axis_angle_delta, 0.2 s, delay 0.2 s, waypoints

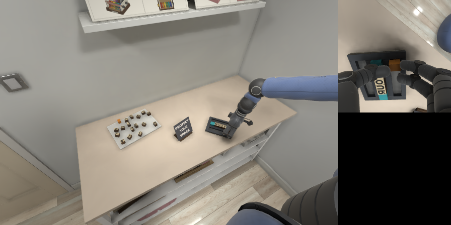R 591 -584 36, 12 8 -99, -64 77 -1, 15, tips 0 -20 158, 15 19 160, -15 15 159. Camera 132 -36 812, 68 -23 -70, -32 -95 -1

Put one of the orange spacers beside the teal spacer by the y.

position: 0.1 -0.1 -0.3; rotation: 0.79 0.61 -0.01 1.9; gripper: 0.2; thumb: 0.0 0.3 -0.1; index: 0.0 -0.4 -0.2; middle: 0.0 0.0 0.0
